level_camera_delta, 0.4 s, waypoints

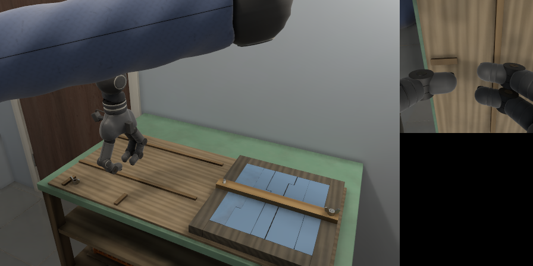R -210 542 813, 2 100 4, 53 -4 85, 21, tips 0 -22 158, 15 21 160, -15 21 160. Base. Camera 648, 1 47 88, 100 -1 0

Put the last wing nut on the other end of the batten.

R481501506500499500501t500500500i500500500m500500500 B500500500
